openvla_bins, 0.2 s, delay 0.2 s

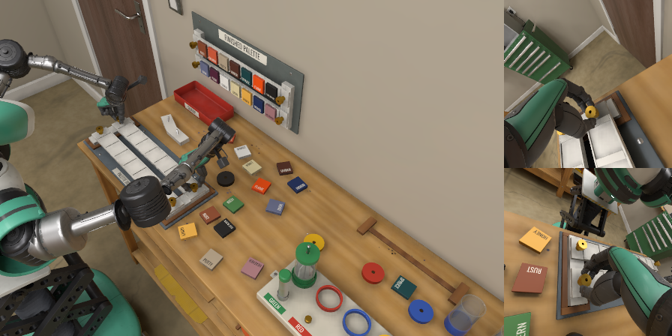R -183 56 1292, 1 68 73, -97 19 -17, 16, tips 13 31 124, 24 63 125, 6 61 124, -9 40 62, -20 39 56. L -492 -184 1518, 1 68 73, 71 51 -48, 15, tips 13 -31 124, 23 -62 125, 6 -59 123, -10 -40 60, -21 -39 55. Base. Camera 1042, -1 -68 -73

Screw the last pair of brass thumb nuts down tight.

128 128 128 129 191 195 1 129 125 129 128 128 128 129 130 129 128 128 127 128 128 127 128 128 129 128 190 195 1 127 131 130 128 126 129 128 126 129 128 127 126 128 128 127 128 128 128
